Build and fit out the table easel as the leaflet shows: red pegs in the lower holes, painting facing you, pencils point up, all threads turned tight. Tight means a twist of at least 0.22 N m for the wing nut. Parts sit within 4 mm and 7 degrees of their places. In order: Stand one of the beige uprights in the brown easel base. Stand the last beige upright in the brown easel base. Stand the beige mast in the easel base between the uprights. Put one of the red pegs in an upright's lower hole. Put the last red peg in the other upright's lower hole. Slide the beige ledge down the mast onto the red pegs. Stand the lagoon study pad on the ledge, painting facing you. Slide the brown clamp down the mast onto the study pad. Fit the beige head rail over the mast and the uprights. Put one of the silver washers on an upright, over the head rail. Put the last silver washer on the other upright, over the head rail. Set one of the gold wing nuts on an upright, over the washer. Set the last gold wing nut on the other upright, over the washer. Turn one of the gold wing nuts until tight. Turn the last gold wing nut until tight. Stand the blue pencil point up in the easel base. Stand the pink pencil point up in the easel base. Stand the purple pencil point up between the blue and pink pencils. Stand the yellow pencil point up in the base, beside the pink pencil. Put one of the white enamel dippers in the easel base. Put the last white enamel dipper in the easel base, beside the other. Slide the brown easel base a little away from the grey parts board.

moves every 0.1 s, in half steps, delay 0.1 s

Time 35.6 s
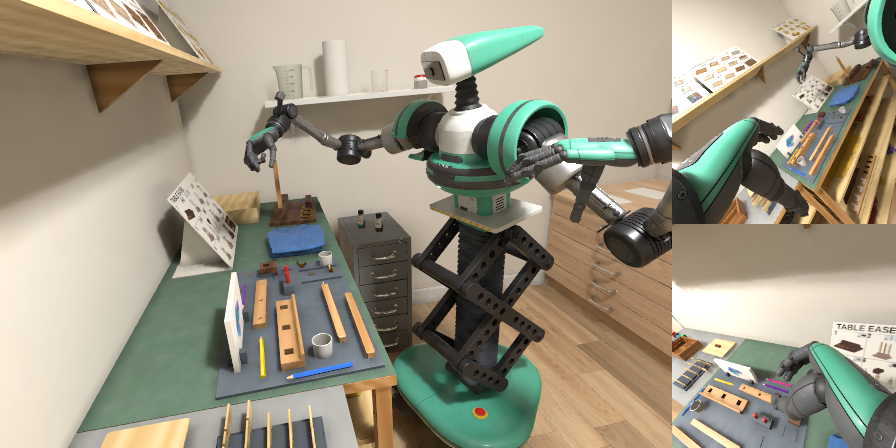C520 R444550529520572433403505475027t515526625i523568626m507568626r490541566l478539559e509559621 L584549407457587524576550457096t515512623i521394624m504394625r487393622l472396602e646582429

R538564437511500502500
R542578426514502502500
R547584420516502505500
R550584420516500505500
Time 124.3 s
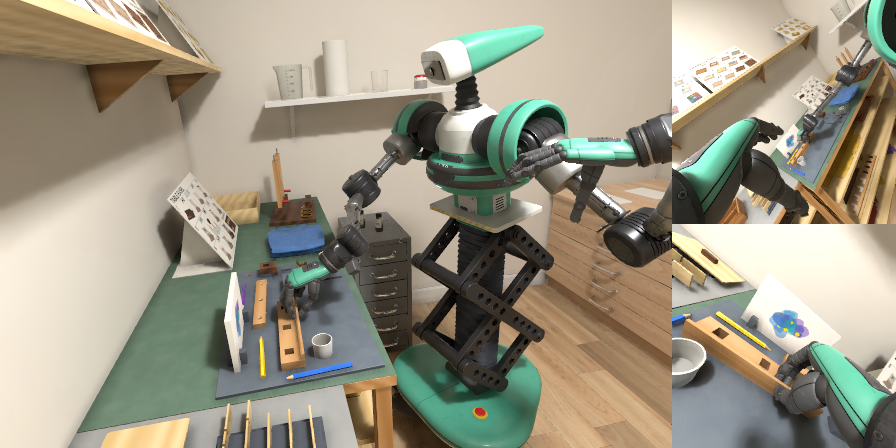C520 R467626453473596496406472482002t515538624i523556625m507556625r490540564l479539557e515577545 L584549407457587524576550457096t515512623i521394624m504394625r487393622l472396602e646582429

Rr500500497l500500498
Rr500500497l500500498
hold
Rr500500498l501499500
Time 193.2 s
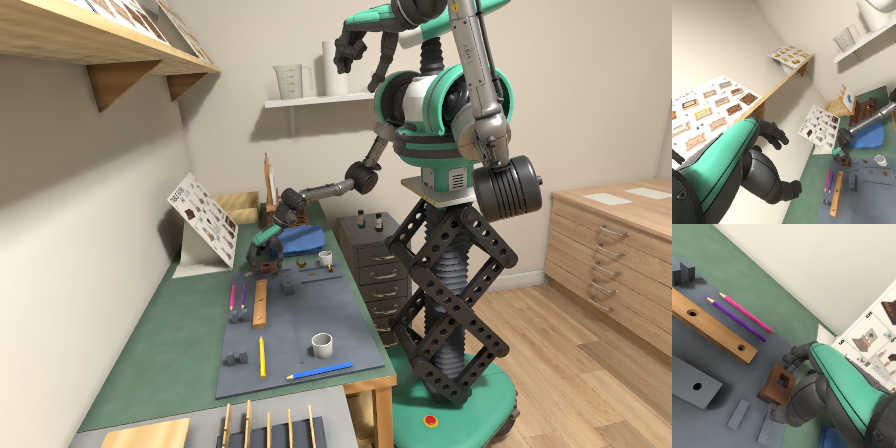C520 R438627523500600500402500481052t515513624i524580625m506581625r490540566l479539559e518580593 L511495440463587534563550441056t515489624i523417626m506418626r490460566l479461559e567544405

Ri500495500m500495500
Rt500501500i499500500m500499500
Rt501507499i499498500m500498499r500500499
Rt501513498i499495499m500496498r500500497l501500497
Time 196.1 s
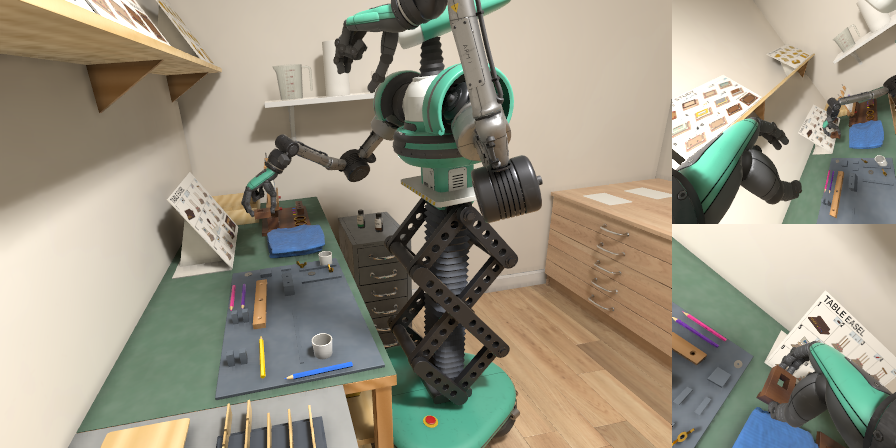C520 R434585550501600500402501482046t514516624i524577625m506577625r490542556l478541551e512570611 L511495440463587534563550441056t515489624i523417626m506418626r490460566l479461559e567544405

R488418601
R488422604e499458556
R488426608
R490428610
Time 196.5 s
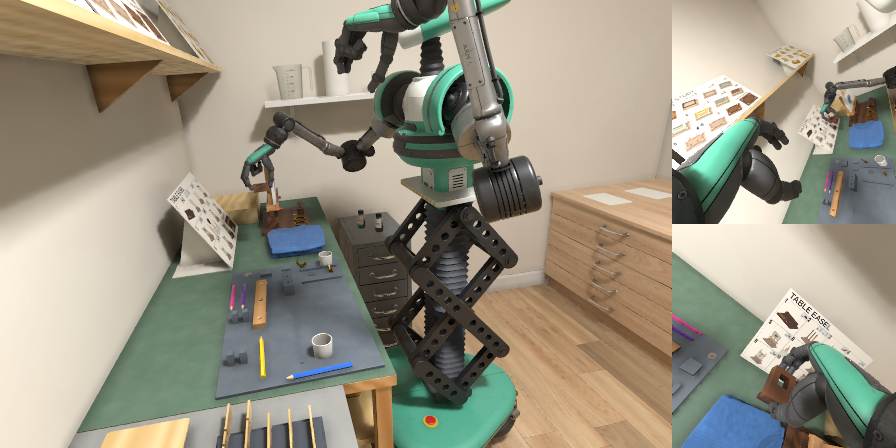C520 R431569571501600500402501482046t514516624i524577625m506577625r490542556l478541551e512562622 L511495440463587534563550441056t515489624i523417626m506418626r490460566l479461559e567544405

R488434611
R488440614500502500500
R488446618
R490452620
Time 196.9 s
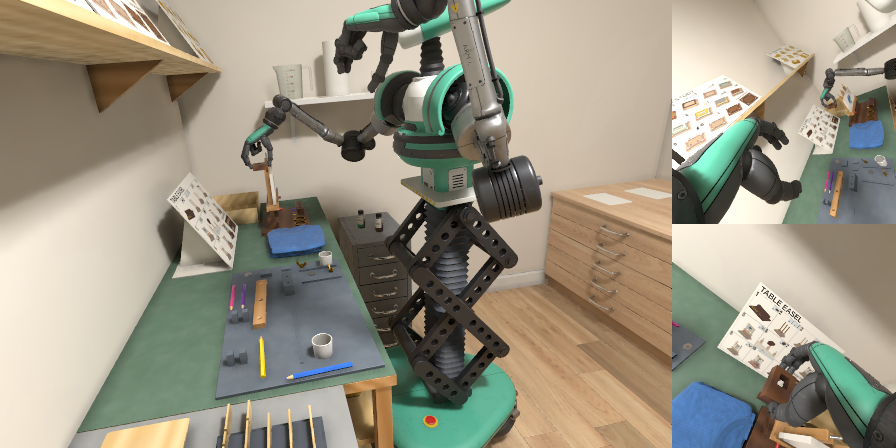C520 R428557594501600500401501483046t514516624i524577625m506577625r490542556l478541551e515555631 L511495440463587534563550441056t515489624i523417626m506418626r490460566l479461559e567544405

R491458622
R490464624500502500500
R492474626
R493484628501502502500
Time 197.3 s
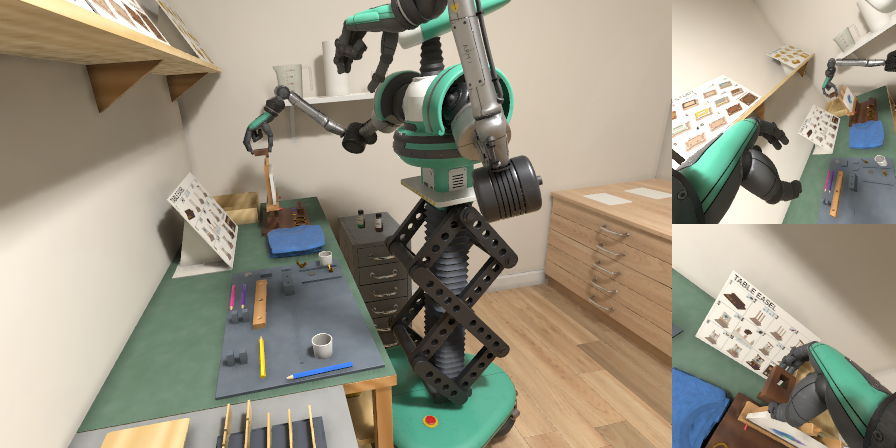C520 R426549618501600499401501484046t514516624i524577625m506577625r490542556l478541551e517548637 L511495440463587534563550441056t515489624i523417626m506418626r490460566l479461559e567544405

R494494622
R494504612501502502500
R495512594
R495518574
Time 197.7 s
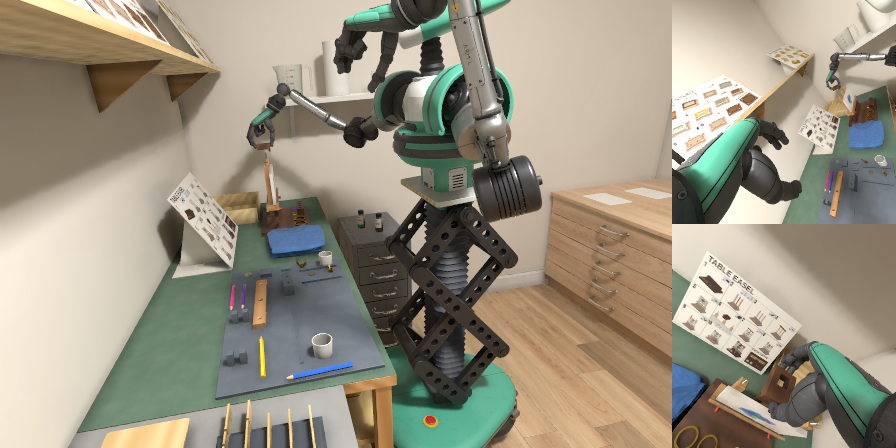C520 R425550641500600499401500484046t514516624i524577625m506577625r490542556l478541551e519544640 L511495440463587534563550441056t515489624i523417626m506418626r490460566l479461559e567544405

R497520550501502502500
R498520531
R501514514
R501504504500500500500
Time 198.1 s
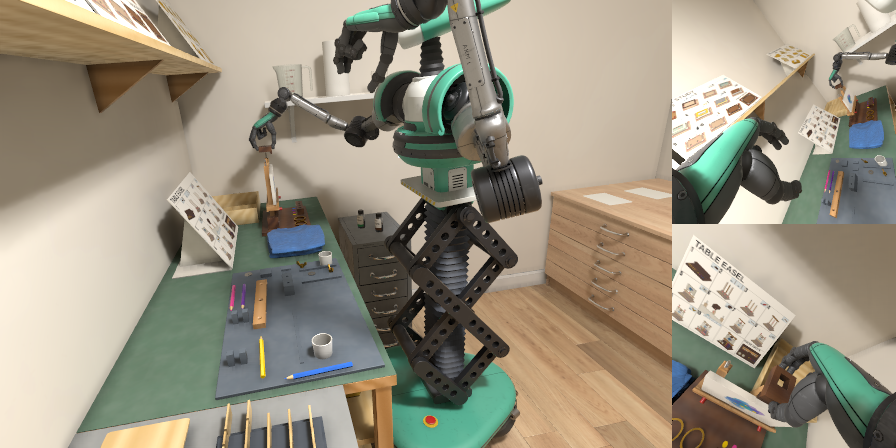C520 R424554649500600499401500485046t514516624i524577625m506577625r490542556l478541551e520544641 L511495440463587534563550441056t515489624i523417626m506418626r490460566l479461559e567544405

hold
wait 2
R500502500
R502506499
R502510499503500500500
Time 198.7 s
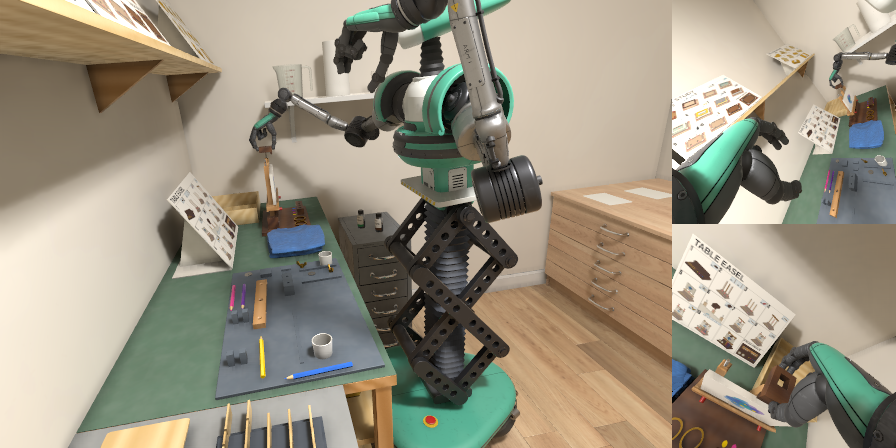C520 R424554649500600499401500485046t514516624i524577625m506577625r490542556l478541551e520545641 L511495440463587534563550441056t515489624i523417626m506418626r490460566l479461559e567544405

R502510499
R502510499502500499500
R502510499502500499500
R502510499
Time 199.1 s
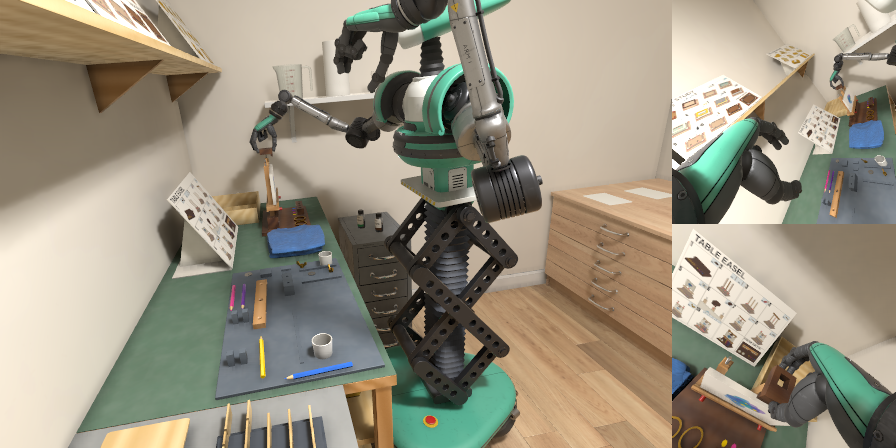C520 R425556648500600500401500485046t514516624i524577625m506577625r490542556l478541551e521546641 L511495440463587534563550441056t515489624i523417626m506418626r490460566l479461559e567544405

R502506499
R500506500
R500506500
R500508500
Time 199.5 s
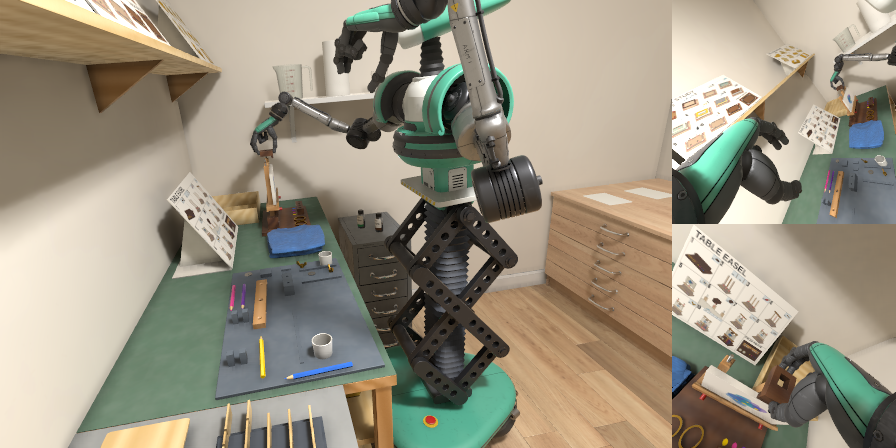C520 R425558648500600501401500485046t514516624i524577625m506577625r490542556l478541551e522546640 L511495440463587534563550441056t515489624i523417626m506418626r490460566l479461559e567544405

R500508500
R500510500
R502512499
R502512499
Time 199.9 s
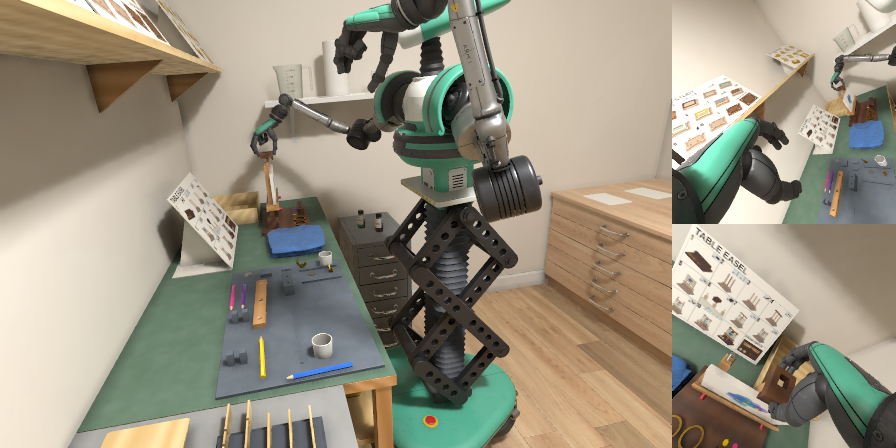C520 R425560648500600501401500485046t514516624i524577625m506577625r490542556l478541551e522547640 L511495440463587534563550441056t515489624i523417626m506418626r490460566l479461559e567544405

R500510500
R500510500
R500512500
R500512500
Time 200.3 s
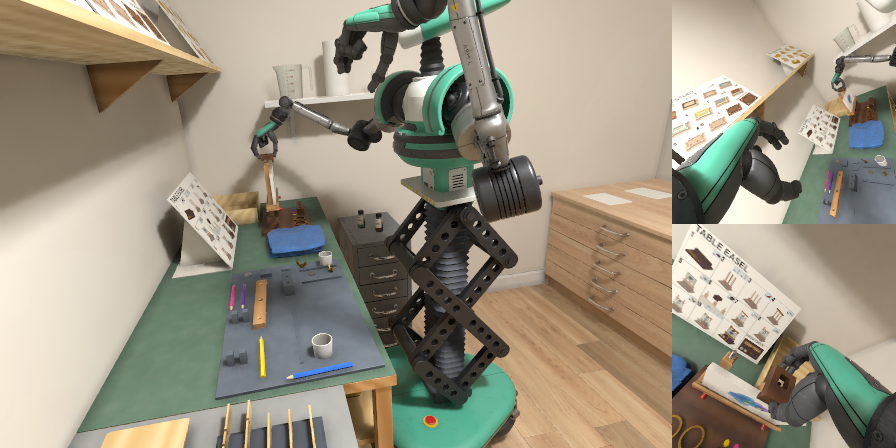C520 R425562648500600501401500485046t514516624i524577625m506577625r490542556l478541551e523549640 L511495440463587534563550441056t515489624i523417626m506418626r490460566l479461559e567544405

R500512500
R500512500
R500512500
R500512500
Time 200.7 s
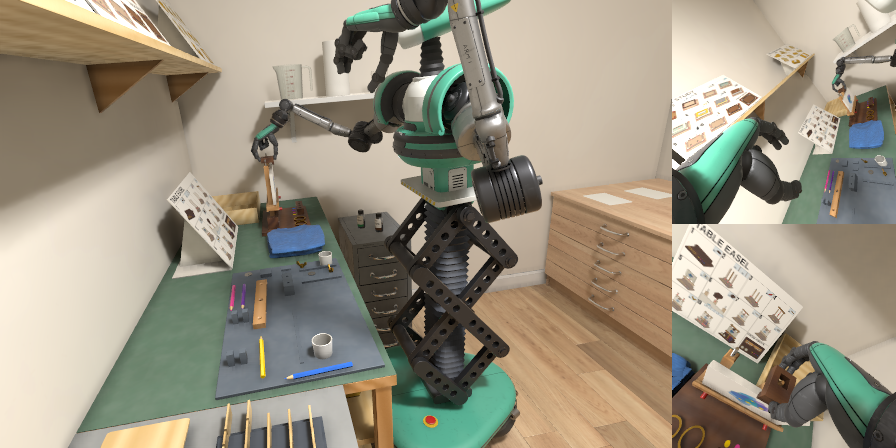C520 R425565648500600501401500485046t514516624i524577625m506577625r490542556l478541551e523550640 L511495440463587534563550441056t515489624i523417626m506418626r490460566l479461559e567544405

R502512499
R500510500
R500510500
R500512500
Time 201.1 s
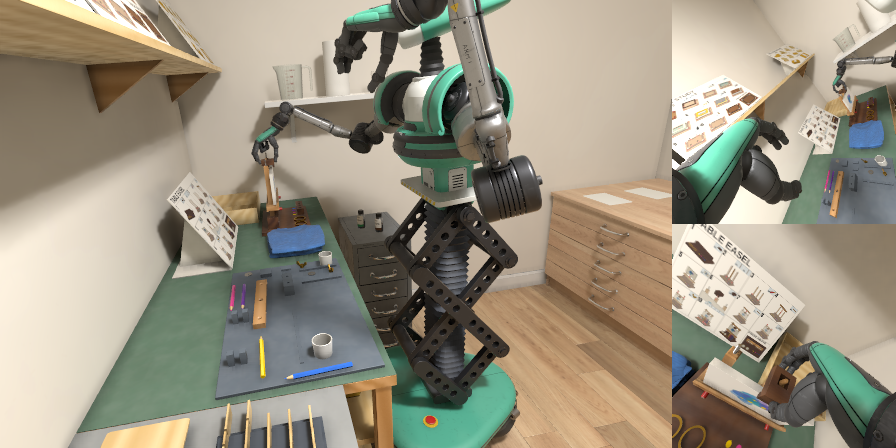C520 R425567648500600501401500485046t514516624i524577625m506577625r490542556l478541551e524551639 L511495440463587534563550441056t515489624i523417626m506418626r490460566l479461559e567544405

R502512499
R500512500
R500510500
R500510500
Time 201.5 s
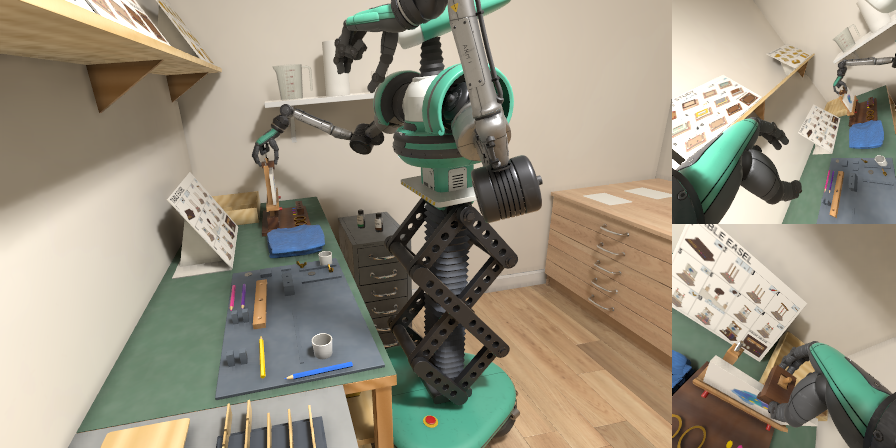C520 R425570648500600501401500485046t514516624i524577625m506577625r490542556l478541551e525552639 L511495440463587534563550441056t515489624i523417626m506418626r490460566l479461559e567544405

R500508500
R500506500
hold
hold
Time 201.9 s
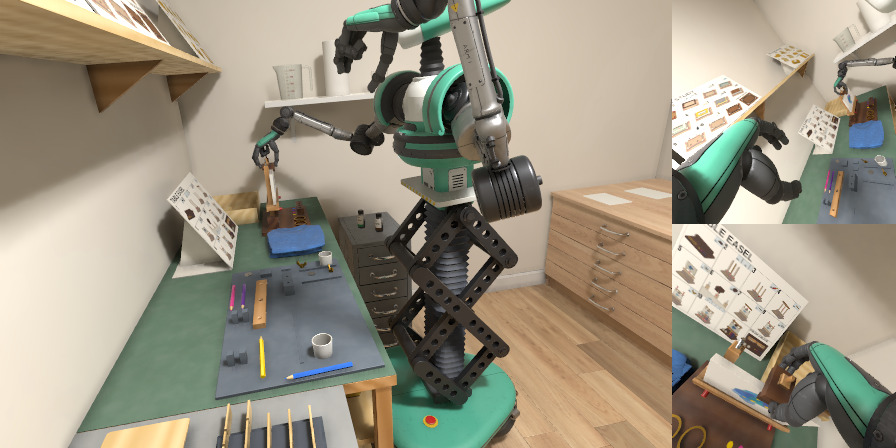C520 R425572648500600501401500485046t514516624i524577625m506577625r490542556l478541551e525553639 L511495440463587534563550441056t515489624i523417626m506418626r490460566l479461559e567544405

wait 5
R500500500t500507499i500496499m500496499
Rt501500500i500499500m500499500
Rt500499500i500501500m500501500
Rt500499500i500502500m500502500
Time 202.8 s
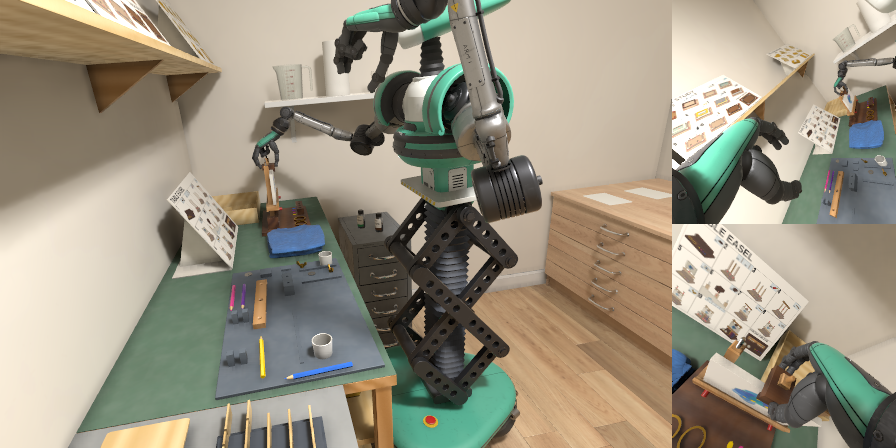C520 R425572648500600501401500485049t515514624i524577625m506578625r490542556l478541551e525553639 L511495440463587534563550441056t515489624i523417626m506418626r490460566l479461559e567544405

Rt500499500i500503500m500503500
Rt500498500i500503500m500503500
Rt500494500i500506500m500507500r500499504l500500502
Rl500499503
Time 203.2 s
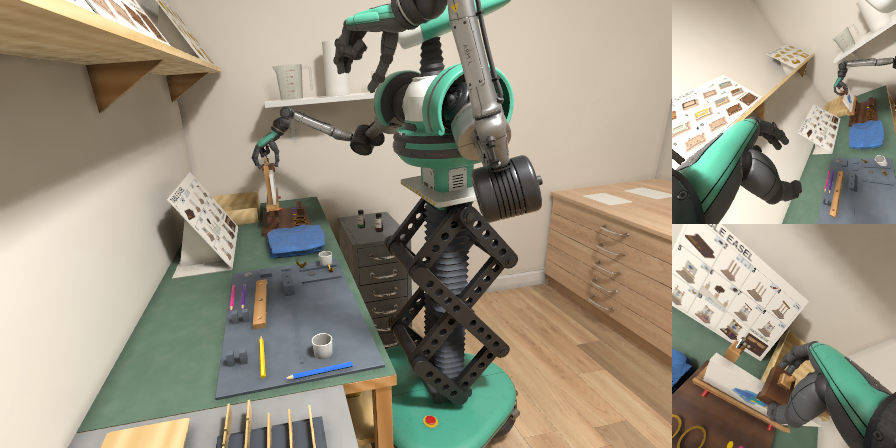C520 R425572648500600501401500485053t515512624i524581625m506581625r490542556l478541551e525553639 L511495440463587534563550441056t515489624i523417626m506418626r490460566l479461559e567544405

Ri500504500m500504500r501497504l501498506
Rr500499505l500499504
R500494500l500500502
R502486499r500501503l500500502
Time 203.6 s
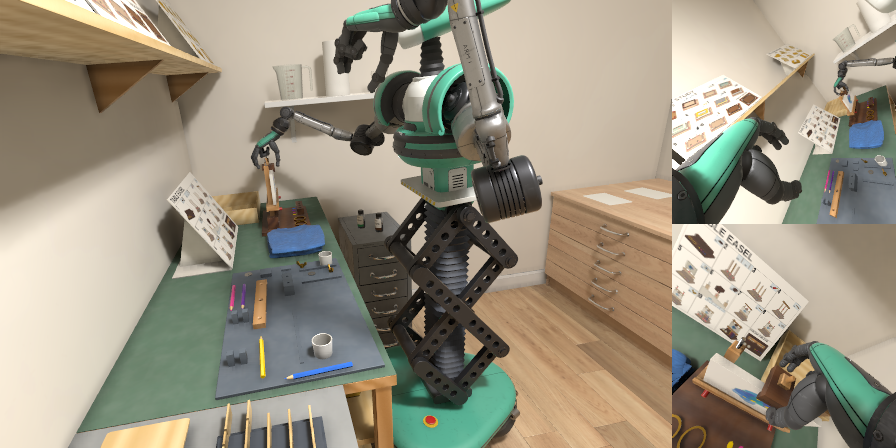C520 R425572648500600501401500485063t515507624i524585625m506586625r490540563l478540557e525553639 L511495440463587534563550441056t515489624i523417626m506418626r490460566l479461559e567544405

R502476499r500500502
R500466500r500500502
R500458500l501500502
R500454500
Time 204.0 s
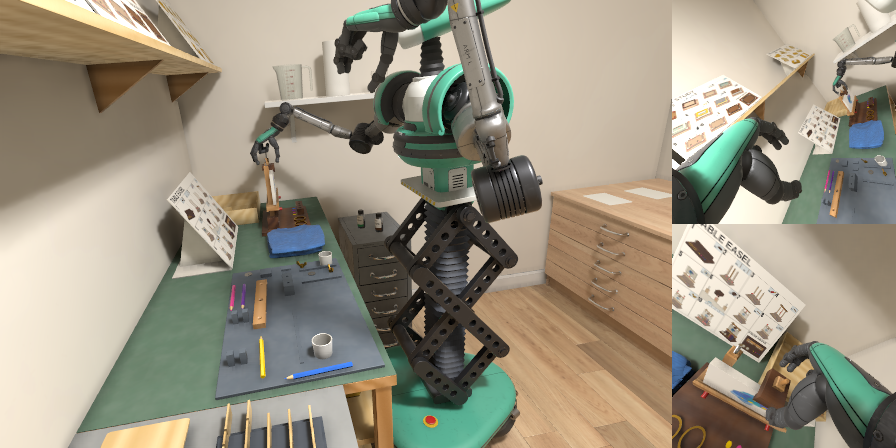C520 R425565648500600501401500485063t515507624i524586625m506586625r490540566l478539558e524550639 L511495440463587534563550441056t515489624i523417626m506418626r490460566l479461559e567544405

R500458500
R500466500
R501476502
hold
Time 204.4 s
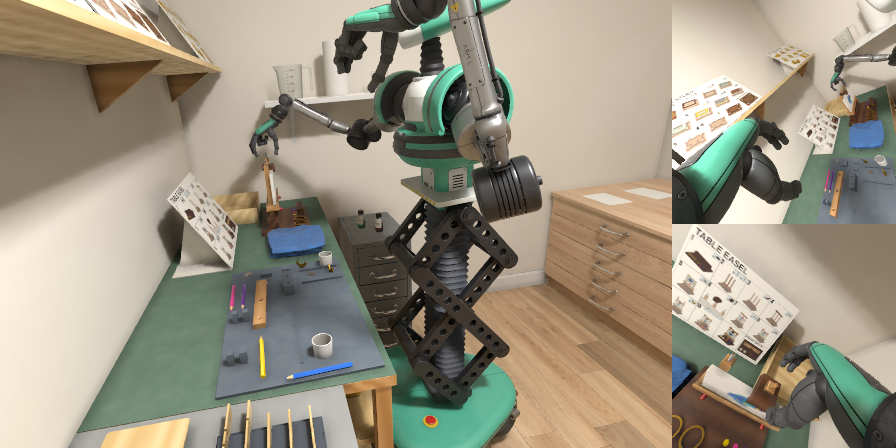C520 R425558648500600501401500485063t515507624i524586625m506586625r490540566l479539560e522547640 L511495440463587534563550441056t515489624i523417626m506418626r490460566l479461559e567544405

hold
hold
R501494484t500506500i500494500m500494500
R501486467t500511500i500489500m500489500
R501486444t501505500i500498500m500498500
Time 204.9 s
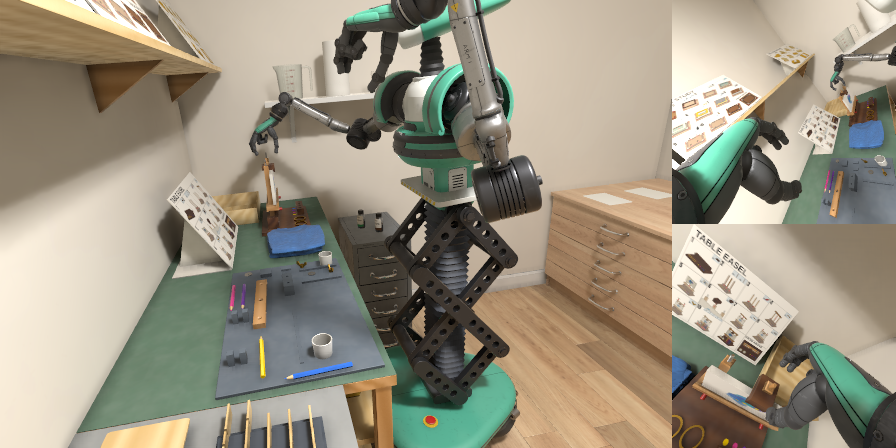C520 R425558647500600501401500485061t515508624i524584625m506585625r490540566l479539560e522547640 L511495440463587534563550441056t515489624i523417626m506418626r490460566l479461559e567544405

R501490422i500499500m500499500
R502500396500500497500t500503500i500497500m500497500
R504504378
R504510368t500504500m500496500
